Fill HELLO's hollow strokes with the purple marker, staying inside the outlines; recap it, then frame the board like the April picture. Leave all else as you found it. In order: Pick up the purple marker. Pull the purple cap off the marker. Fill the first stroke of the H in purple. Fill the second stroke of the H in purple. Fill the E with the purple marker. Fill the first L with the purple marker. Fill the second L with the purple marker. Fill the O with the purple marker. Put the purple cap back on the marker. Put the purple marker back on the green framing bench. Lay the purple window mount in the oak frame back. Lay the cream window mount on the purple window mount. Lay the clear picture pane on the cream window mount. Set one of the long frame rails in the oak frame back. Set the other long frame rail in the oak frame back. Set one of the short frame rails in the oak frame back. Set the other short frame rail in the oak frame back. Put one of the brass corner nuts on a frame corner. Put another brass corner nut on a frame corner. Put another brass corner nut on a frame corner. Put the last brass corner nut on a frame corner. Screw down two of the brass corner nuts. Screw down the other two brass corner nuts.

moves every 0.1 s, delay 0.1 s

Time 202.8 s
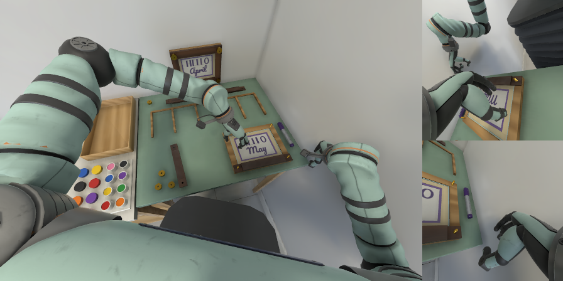C559 R588618302500600500560500580026t513513590i513566591m505537562e598610222 L517616317500600500413500549042t512488605i518433605m503434605e433540322 E510553

B500500506
B500500515
B500500526
B500500537
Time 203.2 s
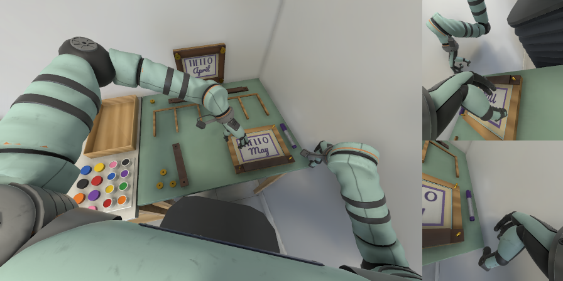C559 R588619302500600500560500580026t513513590i513566591m505537562e598610221 L517616317500600500413500550042t512488605i518433605m503434605e434540323 E510553

B499499547
B499499555
B499499562
B500499568
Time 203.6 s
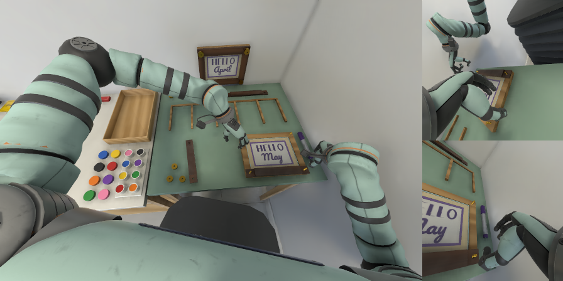C559 R588618302500600500560500580026t513513590i513566591m505537562e598610219 L517616317500600500413500550042t512488605i518433605m503434605e436540323 E510553

B500499573
B499499576
B499499577
B499499577
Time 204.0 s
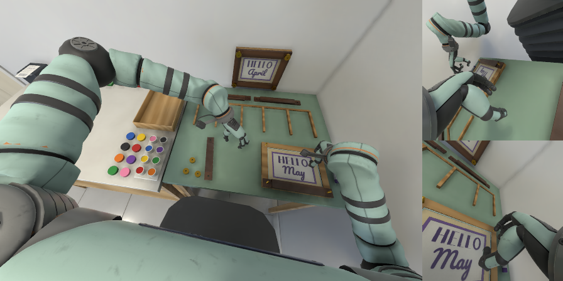C559 R588619302500600500560500580026t513513590i513566591m505537562e598610222 L517616316500600500413500549042t512488605i518433605m503434605e433540321 E510553

B499499576
B499499573
B499499568
B500499562
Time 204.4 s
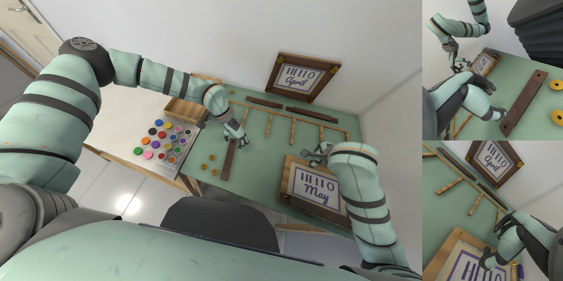C559 R588618302500600500560500580026t513513590i513566591m505537562e599610222 L517616317500600500413500550042t512488605i518433605m503434605e433541322 E510553

B500500555
B499500547
B499500537
B500499526
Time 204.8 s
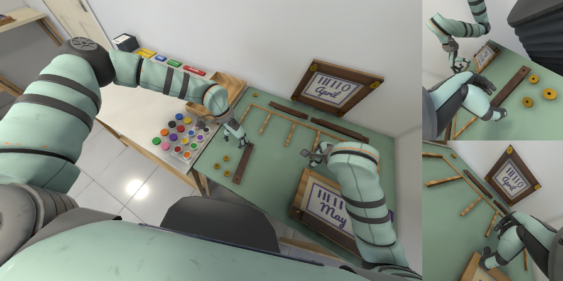C559 R588618302500600500560500580026t513513590i513566591m505537562e599610221 L517616316500600500413500550042t512488605i518433605m503434605e434541322 E510553

B500499515
hold
hold
hold
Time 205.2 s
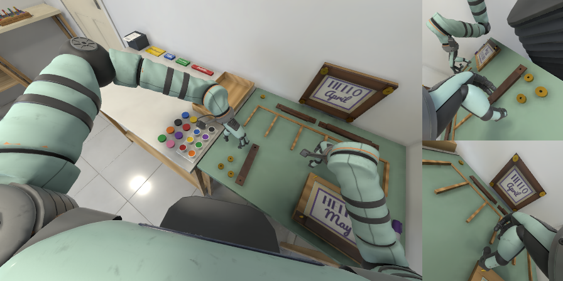C559 R588619302500600500560500580026t513513590i513566591m505537562e598610222 L517616317500600500413500550042t512488605i518433605m503434605e433541322 E510553

hold
hold
E488500
E462500
E429500
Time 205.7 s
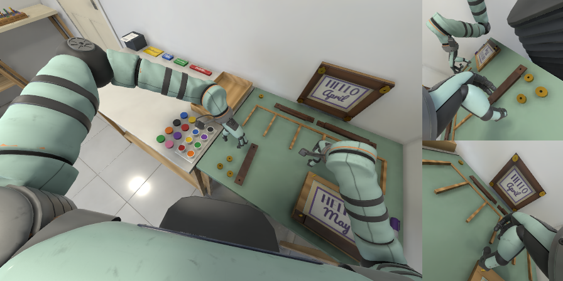C559 R581618309500600500552500585026t513513590i513566591m505537562e599610231 L509616318500600500409500542042t512488605i518433605m503434605e425540316 E505553

E402500
E389500
E396500
E420500
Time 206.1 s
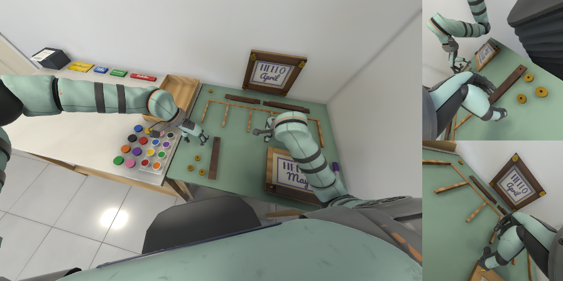C559 R544619336500600500515500599026t513513590i513566591m505537562e591611270 L475616316500600500400500503042t512488605i518433605m503434605e398541281 E482553

hold
hold
hold
hold
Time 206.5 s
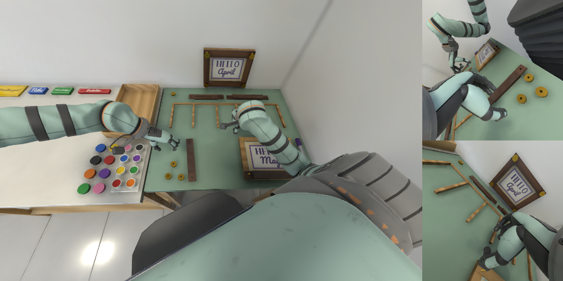C559 R527619342500600500499500600026t513513590i513566591m505537562e584611285 L462616311500600500401500487042t512488605i518433605m503434605e392541264 E473553

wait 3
Ri500501501
Rt501498505i500505506m500501506
Rt502491511i501513512m499506523
Rt501483513i503520511m498527539
Rt499481508i504517506m498548535
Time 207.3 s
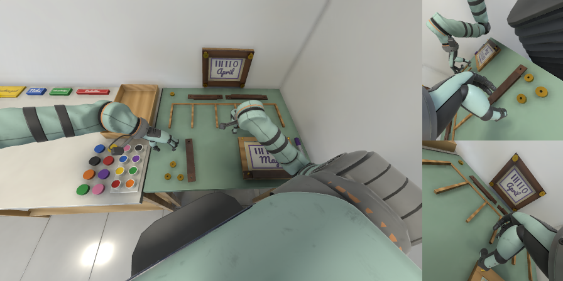C559 R527619342500600500499500600054t514501603i515584604m503550595e584611285 L462616311500600500401500487042t512488605i518433605m503434605e392541264 E473553

Rt501485502i504506502m500547519
Rt499493500i502502500
hold
Rt499499500
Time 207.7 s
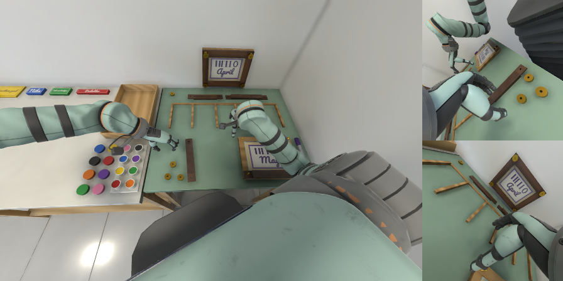C559 R527619342500600500499500600081t513490604i517588605m504588605e584611285 L462616311500600500401500487042t512488605i518433605m503434605e392541264 E473553

R501499501t499505501i500498501m500498500
R507500516t500511501i500492501m500492500
R514502533t500512501i500488501m500488500
R518503541t500510500i500488500m500488500
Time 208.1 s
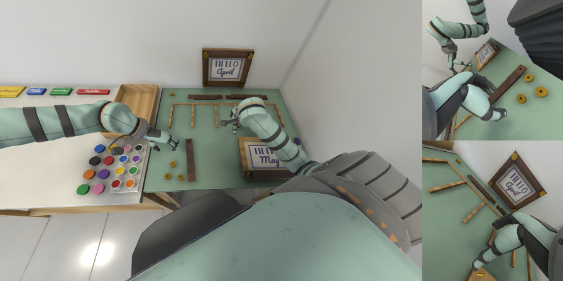C559 R531620352500600500499500600067t513500605i517578606m504580605e586608288 L462616311500600500401500487042t512488605i518433605m503434605e392541264 E473553

R520503543500499500500t500507500i500490500m500488500
R520502543i500491500m500490500
R519502543t500502498i500496500m500495500
R518502543i501497500m500497500
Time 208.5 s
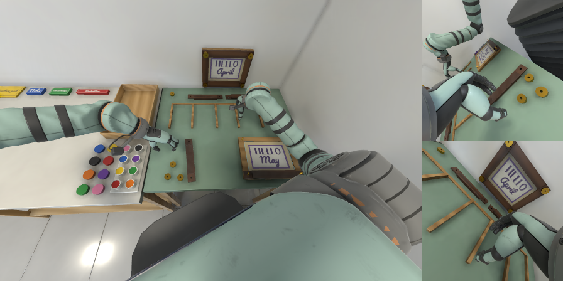C559 R539622371500600499498501600051t513506605i517569606m504569605e589602295 L462616311500600500401500487042t512488605i518433605m503434605e391541264 E473553

R519502543t500503500i500498500m500498500
R519503542501499500500t500501500
R519503542t500502500
R519502543t500507499i500496499m500498499
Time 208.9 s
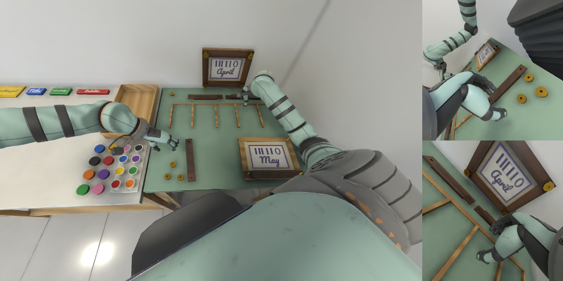C559 R547624388500600499497501600047t513508605i517567606m504568605e587596304 L462616311500600500401500487042t512488605i518433605m503434605e392541264 E473553

R518502543t500503500i501500500m499500500
R518502542
R518503540i500502500m500501500
R513509529
